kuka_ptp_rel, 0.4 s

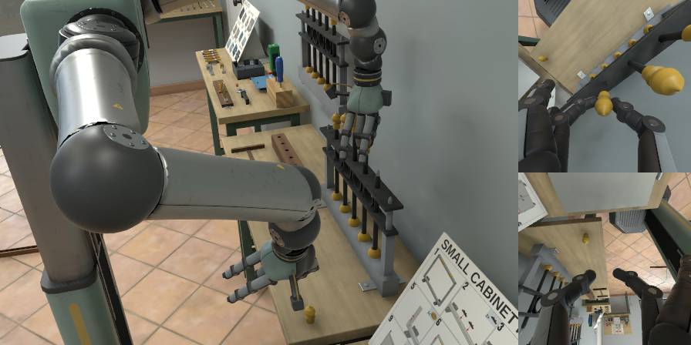R joints 74 89 -107 125 -46 8 -60, 319 -299 997, 1 51 -86, -100 1 -1, 24, tips 0 -22 145, 23 102 129, 0 20 147, -23 103 129. L joints 103 -1 -117 69 -69 22 26, 591 -22 1105, 1 0 -100, 71 71 0, 15, tips 0 16 144, 23 -78 145, 0 -16 145, -23 -78 145. Torso joints 909. Base. Camera 178 -1009 1618, 14 87 -48, 98 -20 -8

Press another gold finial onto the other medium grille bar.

R: PTP_REL {A1 -0.02, A2 0.18, A3 -0.02, A4 0.20, A5 0.03, A6 -0.10, A7 -0.04}
R: GRIP(36.4)
R: SET_thumb({thumb_x 0.0, thumb_y -5.1, thumb_z -0.1})
R: SET_middle({middle_x 0.0, middle_y 4.6, middle_z 0.0})
L: PTP_REL {A1 0.62, A2 0.24, A3 0.43, A4 0.53, A5 -0.47, A6 0.18, A7 0.16}
L: GRIP(15.9)
L: SET_thumb({thumb_x 0.0, thumb_y 25.7, thumb_z 12.5})
L: SET_middle({middle_x 0.0, middle_y -38.6, middle_z 24.4})
